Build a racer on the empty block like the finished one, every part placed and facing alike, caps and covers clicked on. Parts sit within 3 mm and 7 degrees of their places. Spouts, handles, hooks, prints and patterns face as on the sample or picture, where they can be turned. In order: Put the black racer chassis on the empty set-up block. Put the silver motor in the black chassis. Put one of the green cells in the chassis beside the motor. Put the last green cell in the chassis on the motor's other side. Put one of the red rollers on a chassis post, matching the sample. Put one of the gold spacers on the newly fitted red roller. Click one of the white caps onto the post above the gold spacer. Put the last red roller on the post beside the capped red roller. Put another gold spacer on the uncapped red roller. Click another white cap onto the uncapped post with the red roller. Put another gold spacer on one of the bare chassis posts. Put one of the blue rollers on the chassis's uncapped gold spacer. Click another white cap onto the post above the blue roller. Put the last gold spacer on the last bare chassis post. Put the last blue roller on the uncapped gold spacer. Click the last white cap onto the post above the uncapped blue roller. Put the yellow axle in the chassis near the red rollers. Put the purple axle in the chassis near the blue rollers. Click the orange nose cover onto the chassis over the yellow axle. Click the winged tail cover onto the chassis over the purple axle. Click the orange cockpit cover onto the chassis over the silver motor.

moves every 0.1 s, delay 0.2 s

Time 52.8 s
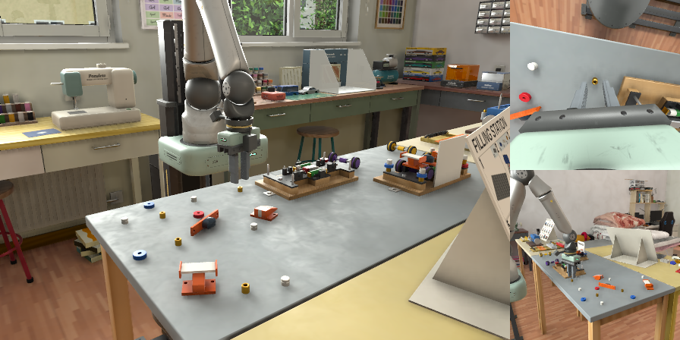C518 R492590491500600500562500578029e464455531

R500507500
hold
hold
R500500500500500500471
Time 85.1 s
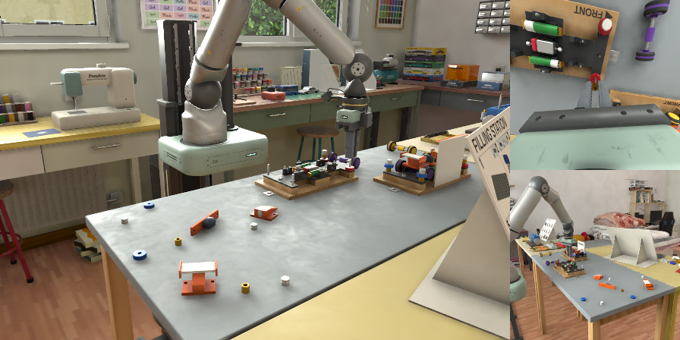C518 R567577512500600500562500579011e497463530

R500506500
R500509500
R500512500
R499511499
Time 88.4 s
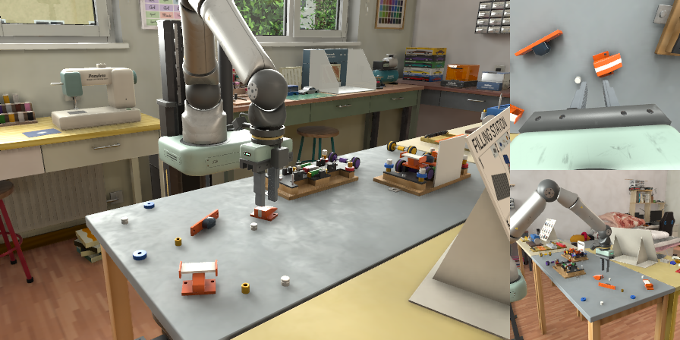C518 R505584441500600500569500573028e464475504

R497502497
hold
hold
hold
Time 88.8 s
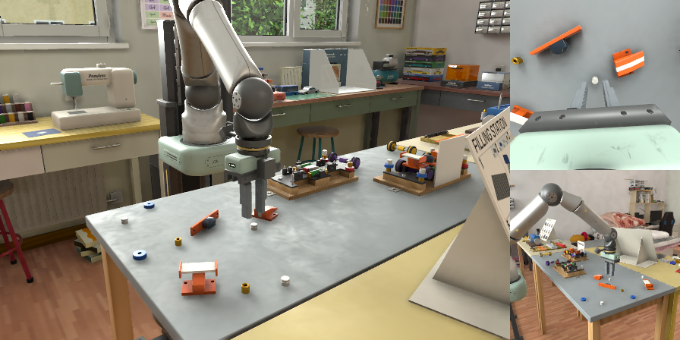C518 R501586437500600501569499572028e464477502

R501510499
R501520498
R500520499
R500513500
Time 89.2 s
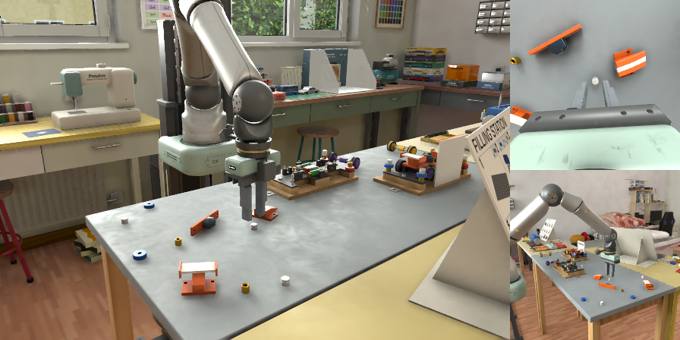C518 R502589437500600500569500572028e464477501

R500506500
hold
hold
R500500500500500500472
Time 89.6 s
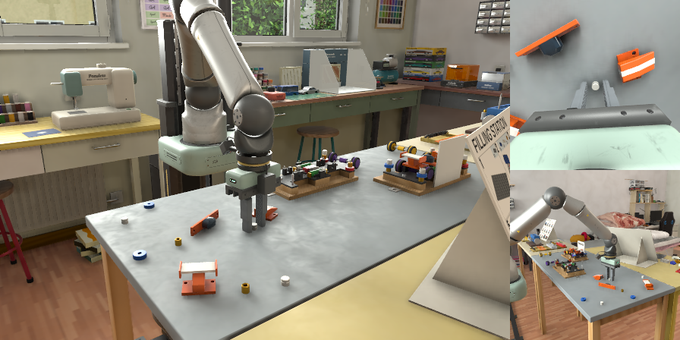C518 R502593437500600500569500572028e465480499

hold
hold
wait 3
R502490503
R507479508
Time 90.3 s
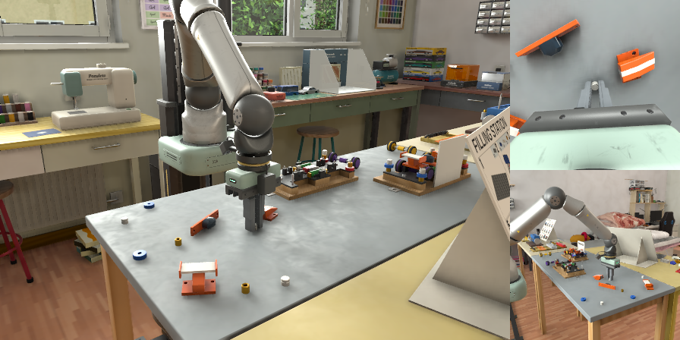C518 R502593437500600500569500572013e465480499

R517474520500499500500
R527477531500498500500
R533484537
R534491539500499500500
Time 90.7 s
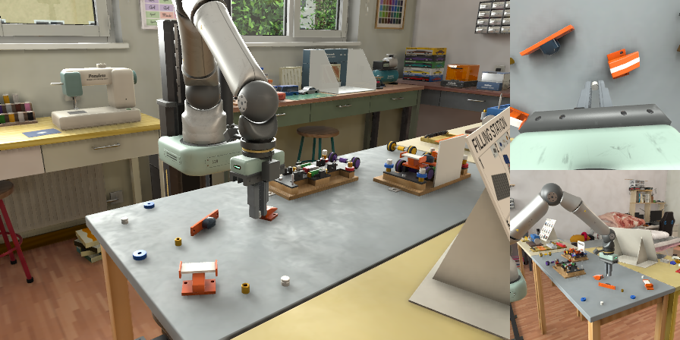C518 R505586441500600500569500572012e466475503

R535494540501498500500
R535494541e514490516
R535495540500499500500e514491515
R535495540500498500500
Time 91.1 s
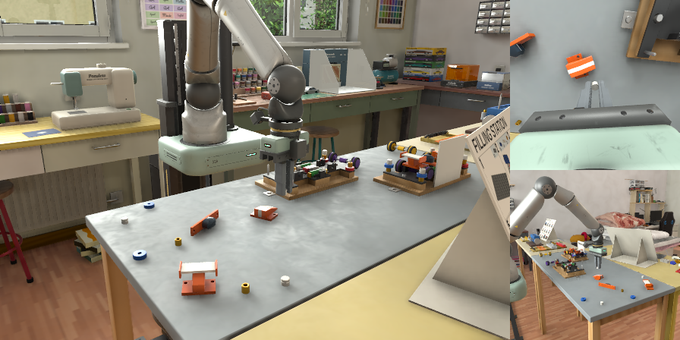C518 R520581458500600500567500574012e473468512

R536495541
R535495541500499500500
R535495540500499500500
R535495540501498500500
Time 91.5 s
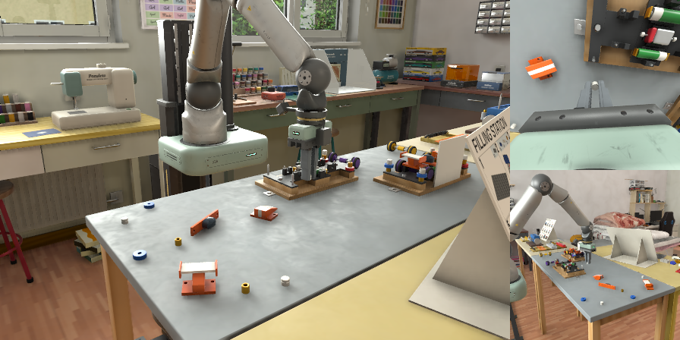C518 R537578478500600500565500576012e481463521

R535495540
R535495540500499500500
R535496540
R533498538500499499500e517503508
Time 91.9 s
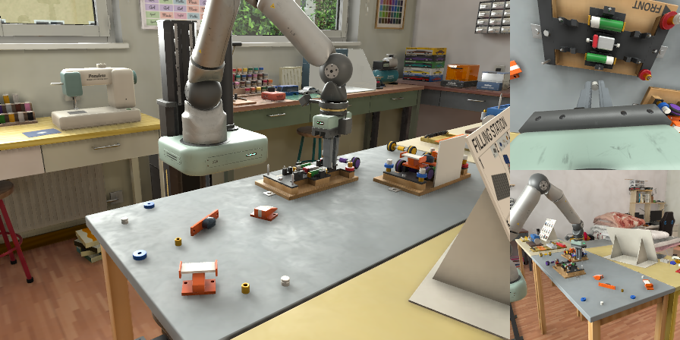C518 R551576493500600500564500577012e487462526

R526502531500498499500
R518505521
R510504510
hold
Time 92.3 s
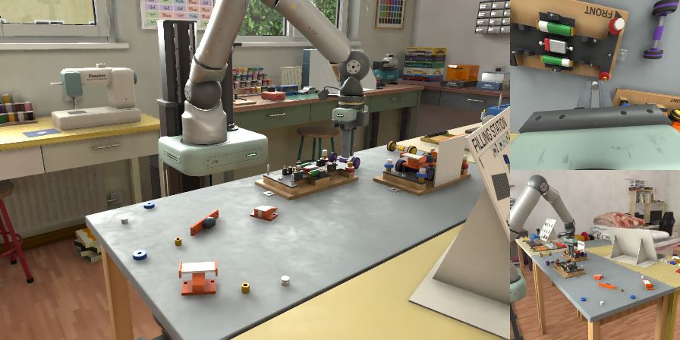C518 R564576510500600500562500578012e495463530

hold
hold
hold
R500502500
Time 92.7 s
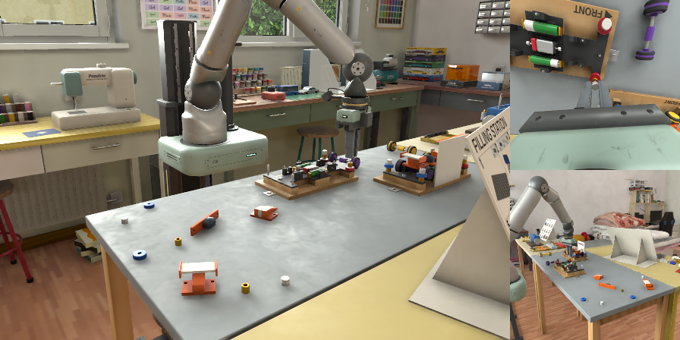C518 R567577512500600500562500578012e497463531

R500504500
R500505500
R499505500
R500505500
R500505500
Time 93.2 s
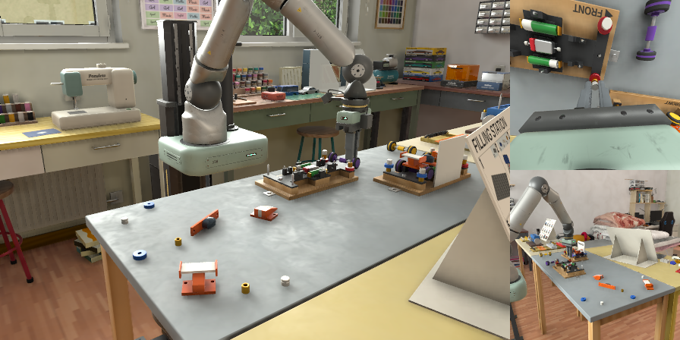C518 R567578512500600500562500578012e497464530

hold
hold
hold
R500501500500500500511
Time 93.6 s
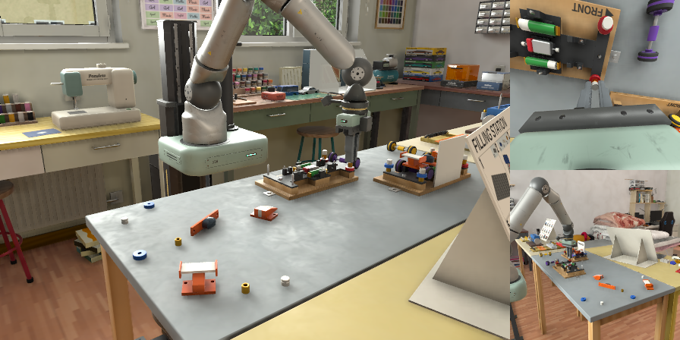C518 R567580512500600500562500578012e498464530

hold
hold
hold
hold
